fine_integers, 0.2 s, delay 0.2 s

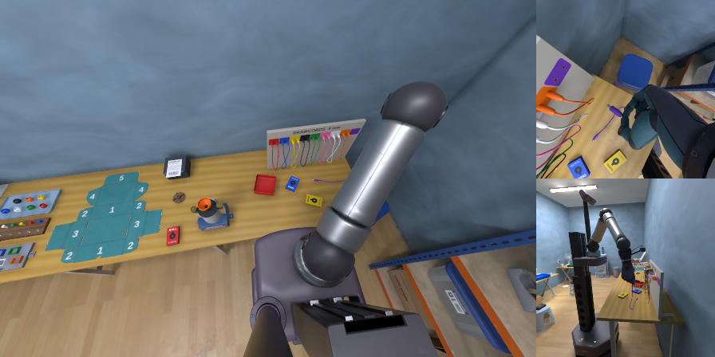R 497 -358 227, 17 58 -79, 5 -81 -58, 0, tips 18 38 107, 19 50 108, 6 45 62, -10 43 56, -23 42 51. Base. Camera 10 145 902, 51 -5 -86, -10 -99 0
49691,-35766,22676,-25036,19,-2362,0,1822,3782,10667,1934,4960,10800,644,4483,6223,-1024,4293,5585,-2260,4241,5055,0,0,0

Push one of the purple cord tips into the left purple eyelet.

51471,-35787,22611,-24980,-742,-3186,0,1999,5376,9713,2341,3464,9655,641,4506,6157,-1035,4289,5593,-2225,4242,5057,-4,1,-1
